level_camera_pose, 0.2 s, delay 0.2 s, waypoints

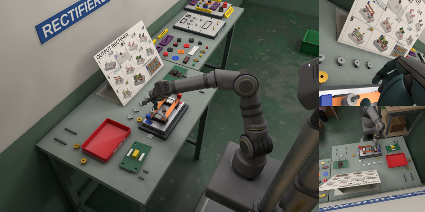R -27 917 920, 0 100 0, -27 0 96, 18, tips 14 18 90, 14 60 92, 5 37 62. Base. Camera 1032, 0 71 71, 100 0 0
R493729480500600500473500596018t500500500i500500500m500500500 B500500500

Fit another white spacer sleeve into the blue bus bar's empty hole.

R495730495500600500472500596018i501500500
